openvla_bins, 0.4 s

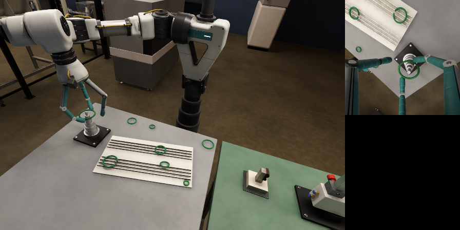R -291 -2 629, 6 75 65, -99 -1 10, 62, tips 0 -38 194, 32 18 195, -32 18 195. Camera 530, 8 -77 -63

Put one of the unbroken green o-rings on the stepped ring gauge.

125 158 151 141 123 136 89 128 128 128 128 128 128 128 128 128
